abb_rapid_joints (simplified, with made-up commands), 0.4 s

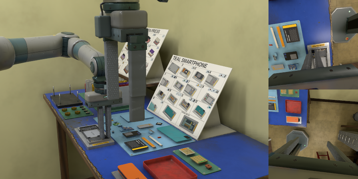R joints -11 123 35 127 -52 85 -131, 389 -350 1118, 0 0 -100, 0 -100 0, 128. L joints 91 42 -100 125 85 -82 -2, 484 176 835, 0 0 -100, -100 -8 0, 12. Torso joints 628. Base. Camera 219 -871 1285, 33 91 -25, 94 -35 -2
T_ROB_R: MoveAbsJ [-11.1,123.4,34.6,127.0,-51.8,85.3,-131.0], v10, fine, tool0;
T_ROB_R: g_MoveTo 128.0;
T_ROB_L: MoveAbsJ [90.8,42.2,-99.6,125.2,85.2,-82.3,-2.2], v10, fine, tool0;
T_ROB_L: g_MoveTo 12.5;
Set_torso [628.5];
Set_base [0.0,0.0,0.0];

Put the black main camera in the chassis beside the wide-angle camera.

T_ROB_L: MoveAbsJ [90.5,42.5,-99.8,125.2,84.7,-82.0,-2.9], v10, fine, tool0;
T_ROB_L: g_MoveTo 27.5;
Set_base [0.0,-0.1,0.0];
